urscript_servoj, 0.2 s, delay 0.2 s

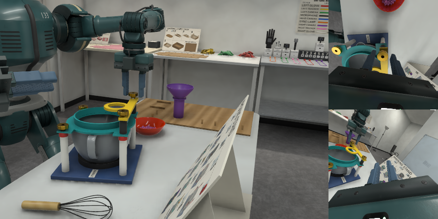R joints 69 57 -68 75 -13 61 -134, 569 -218 307, 24 97 -1, 69 -16 71, 20. L joints 101 38 -97 103 -82 88 -6, 450 145 203, 0 0 -100, 94 33 0, 40. Torso joints 346. Base. Camera 1096 -540 439, -58 76 -29, 79 62 4
servoj([1.2017, 0.9992, -1.1951, 1.3032, -0.2204, 1.0605, -2.3422]) # right
rq_move(209) # right
servoj([1.7621, 0.6702, -1.6844, 1.8012, -1.4281, 1.5440, -0.1118]) # left
rq_move(162) # left
set_torso([0.346])
set_base([0.000, 0.000, 0.0000])

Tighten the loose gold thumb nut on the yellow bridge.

servoj([1.2002, 0.9992, -1.1950, 1.3034, -0.2201, 1.0604, -2.3438]) # right
servoj([1.7911, 0.6683, -1.7224, 1.8070, -1.4167, 1.5185, 0.8687]) # left
